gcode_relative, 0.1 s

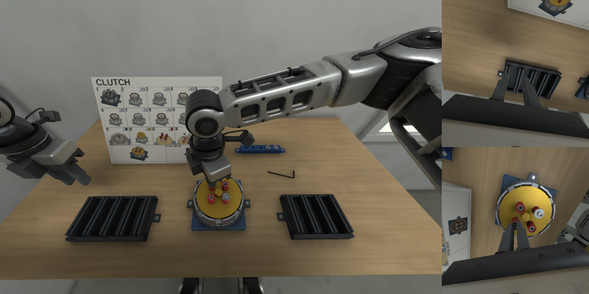R 320 26 961, 0 0 -100, -87 -49 0, 8. L 310 360 982, 0 0 -100, 0 -100 0, 30. Base. Head 0 47. Camera 120 0 1307, 68 0 -73, 0 -100 0

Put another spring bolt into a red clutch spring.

T1 G91 G1 X0.0 Y0.0 Z0.0 A0.0 B0.0 C-0.2 S0.0
